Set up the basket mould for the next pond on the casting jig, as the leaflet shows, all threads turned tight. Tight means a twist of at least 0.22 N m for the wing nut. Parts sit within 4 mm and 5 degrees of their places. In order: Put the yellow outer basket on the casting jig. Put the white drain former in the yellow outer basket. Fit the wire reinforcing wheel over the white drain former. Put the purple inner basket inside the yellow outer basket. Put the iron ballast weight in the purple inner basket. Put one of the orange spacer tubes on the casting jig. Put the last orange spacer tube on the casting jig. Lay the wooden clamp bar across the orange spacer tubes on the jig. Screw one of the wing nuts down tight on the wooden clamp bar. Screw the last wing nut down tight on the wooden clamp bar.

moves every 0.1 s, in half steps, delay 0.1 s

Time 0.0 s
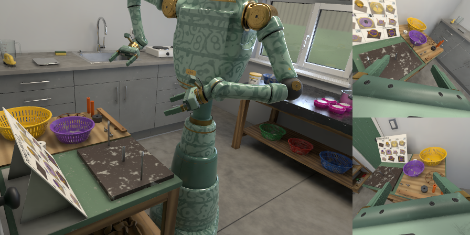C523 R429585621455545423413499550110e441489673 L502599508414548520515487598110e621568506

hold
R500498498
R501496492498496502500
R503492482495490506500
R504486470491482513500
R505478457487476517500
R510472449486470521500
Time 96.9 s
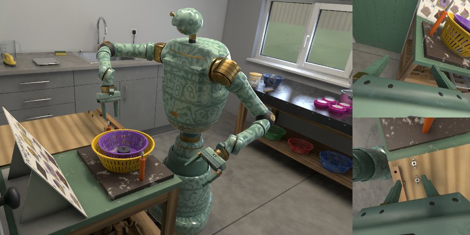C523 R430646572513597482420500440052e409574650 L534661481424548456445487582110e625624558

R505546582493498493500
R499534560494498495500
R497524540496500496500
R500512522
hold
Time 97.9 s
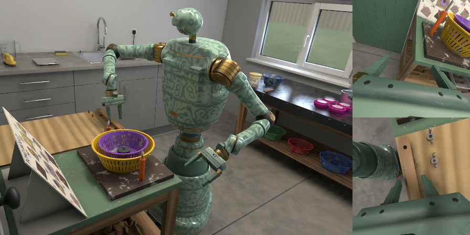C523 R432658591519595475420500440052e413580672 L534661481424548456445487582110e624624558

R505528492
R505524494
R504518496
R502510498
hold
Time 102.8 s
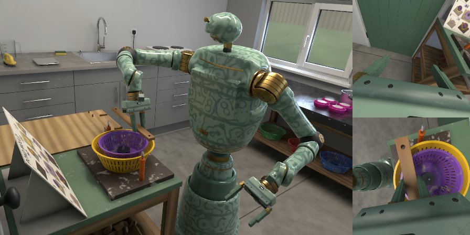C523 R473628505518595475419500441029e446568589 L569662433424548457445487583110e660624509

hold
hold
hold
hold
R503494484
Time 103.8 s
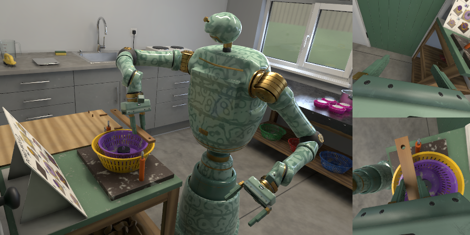C523 R475626495518595475419500441029e449567579 L569661433424548457445487583110e660624509

R503506482
R500502494500500502500
hold
hold
R490504495
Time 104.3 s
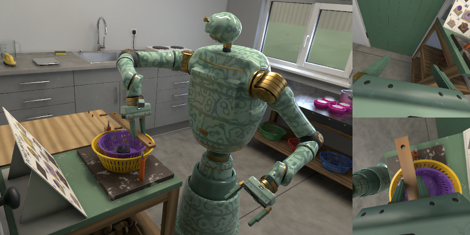C523 R475627490518595475419499441029e450568574 L569661433424548457445487583110e660624509

R477512488
R471516484500500498500
R473514484
R483510491
R496508498
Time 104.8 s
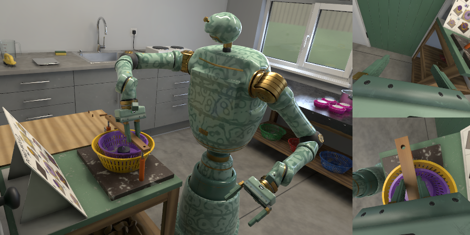C523 R470630487519595475419500441029e451570572 L569661433424548457445487583110e660624509

R500508500
R500508500
R500506500500498500500
R500504500500496500500
R502504502500502500500
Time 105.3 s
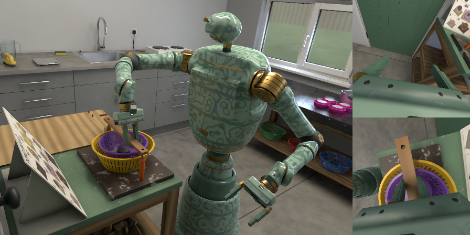C523 R469633486519595475420500441029e451572571 L569661433424548457445487583110e660624509

R504504504500504500500
R502510504
R500514500500500500500
R500510500
hold
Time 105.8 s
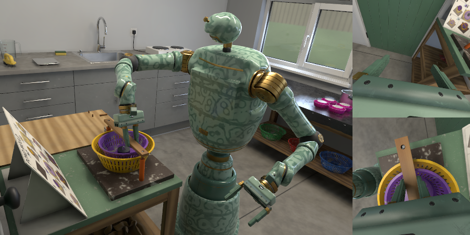C523 R469635486518595475419500441029e452573571 L569661433424548457445487583110e660624509

hold
hold
R500506500
R500512500
R498512500
R496506500500498500500
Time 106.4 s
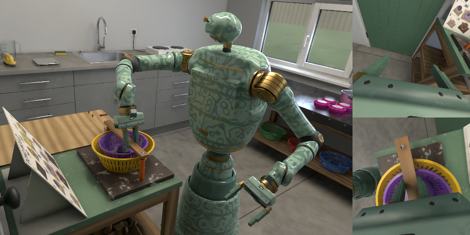C523 R469636486519595474419500441029e452574571 L569661433424548457445487583110e660624509

R498502502
R504502502500500500500
R506502502500502500500
R506502502
R502506502
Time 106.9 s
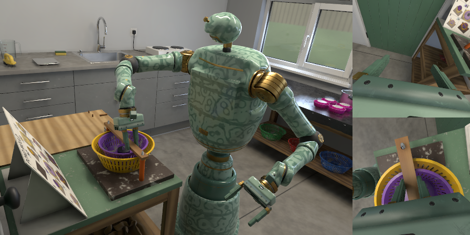C523 R469638486519595474419500441029e452575571 L569661433424548457445487583110e660624509

R500510500
R500508500502500500500
hold
hold
R500500502500500500516
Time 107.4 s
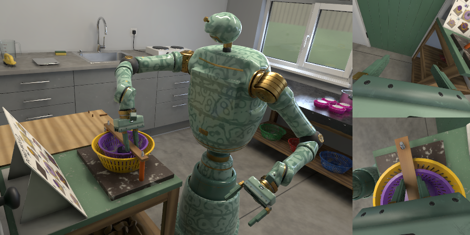C523 R469640486519595475419500441029e452576571 L569661433424548457445487583110e660624509

hold
hold
hold
R498496500
R496480506
R491464517
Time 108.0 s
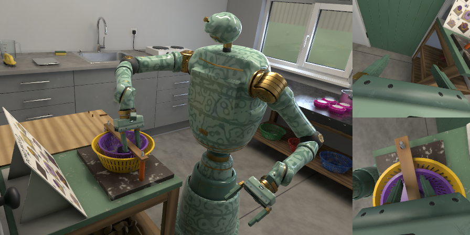C523 R469639486519595475419500441045e452576571 L569661433424548457445487583110e660624509

R477456542502500502500
R465458567506500504500
R457462586506500505500
R456468596508500505497
R460480604508500505500
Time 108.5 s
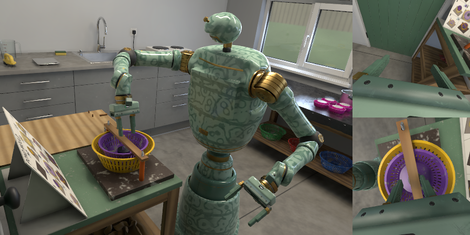C523 R461629501515596478419499441045e448568583 L569661433424548457445487583110e660624509

R466492607510500505500
R477510608510500505500
R483524608510498505500
R485536608508498505500
R478540604508500505500
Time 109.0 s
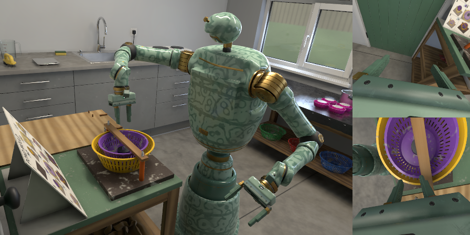C523 R453630529510598485420499441042e445565606 L569661433424548457445487583110e660624509

R466542597508500505497
R451542588510500505500
R436542579510500505500
R426542572509500507500
R423544570509500507500
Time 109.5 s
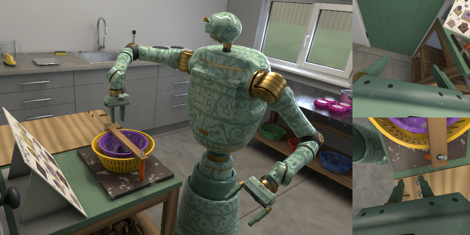C523 R440642552506600492420500441039e448569624 L569661433424548457445487583110e660624509

R427546568508500505500
R441550565508500505500
R457550560506500505500
R472542546504498506500e505506512
R483530533
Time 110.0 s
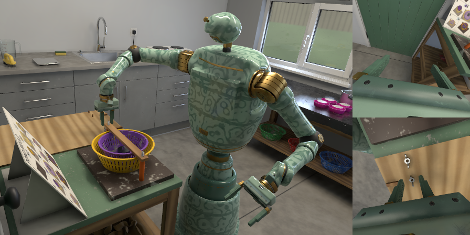C523 R425653568501600498420500440039e451572631 L569661433424548457445487583110e660624509

R491514515502500502500
hold
hold
hold
hold
R498512502
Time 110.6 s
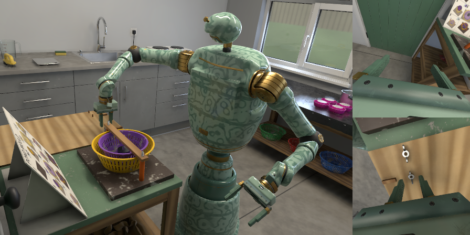C523 R423657572500600500420500440039e451573632 L569661433424548457445487583110e660624509

R498526504500502500500
R498534504
R500532502
R500526500
R502518500
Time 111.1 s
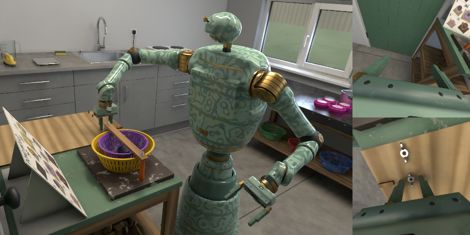C523 R422664573500600500419500441039e450575630 L569661433424548457445487583110e660624509

R502510500
hold
hold
R500498500498500500469
hold
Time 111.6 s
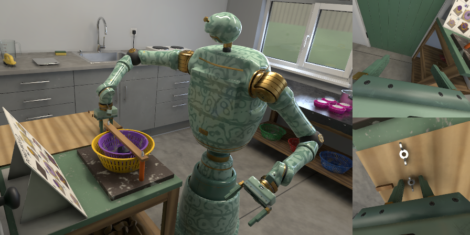C523 R423667572500600500419500441039e450576629 L569661433424548457445487583110e660624509

hold
hold
R500500500
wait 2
R500480500500498500500
R502456496500494500500
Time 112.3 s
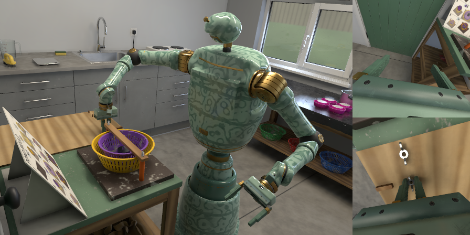C523 R423666572500600499419499441017e450576630 L569661433424548457445487583110e660624509

R503430484500484500500
R506414469502472500500
R508410453502464500500
R513414437500462500500
R514422425500462498500
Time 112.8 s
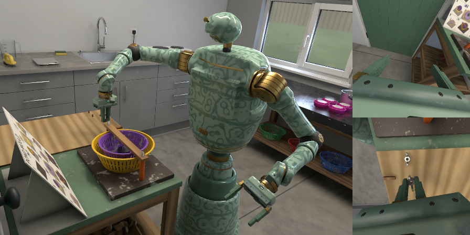C523 R424646565499600499434499425017e450570630 L569661433424548457445487583110e660624509

R516426418502462498500
R515428415500462500500e487456433
R517430416500462500500e490456431
R516444422500464500500
R514466431500468500500
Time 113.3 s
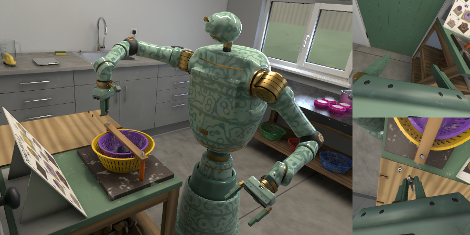C523 R429627543500600500464500407017e447560614 L569661433424548457445487583110e660624509

R510492445498476500500
R507512465500484500500
R503516484500492500500
hold
hold
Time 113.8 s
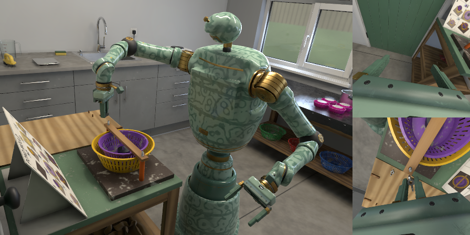C523 R431627533500600500480500402017e446558602 L569661433424548457445487583110e660624509

hold
hold
R512506497
R522510494498500500500
R523512492
R520512494
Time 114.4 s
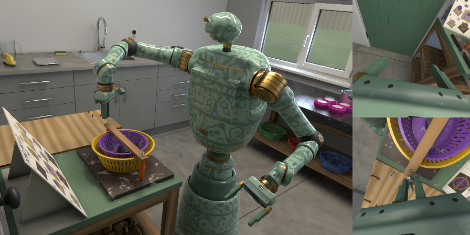C523 R433628532500600499480499402017e446559602 L569661433424548457445487583110e660624509

R512510497
R506508500
R502510500
R500512500
R500508500
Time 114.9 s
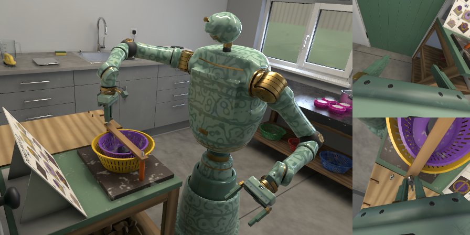C523 R436631531500600499480499402017e446561601 L569661433424548457445487583110e660624509

hold
hold
R500504500
R500510500
R500514500
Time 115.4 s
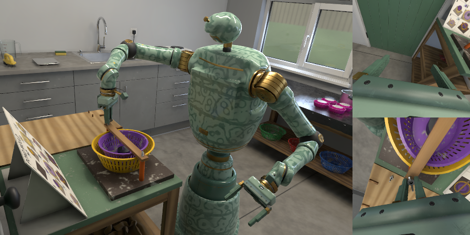C523 R435633531500600499480499402017e446561601 L569661433424548457445487583110e660624509

R502512500498506500500
R500506500498536500500
R500502500500570498500
R500502500500588498500
R500502500500592498500
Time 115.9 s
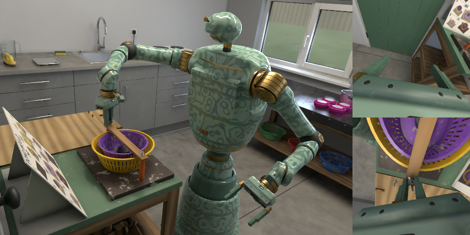C523 R435635531501600499449499414017e445563601 L569661433424548457445487583110e660624509

R500502500500594500500
R500502500500594500500
R500502500500594500500
R500502500500594498500
R500502498500594498500
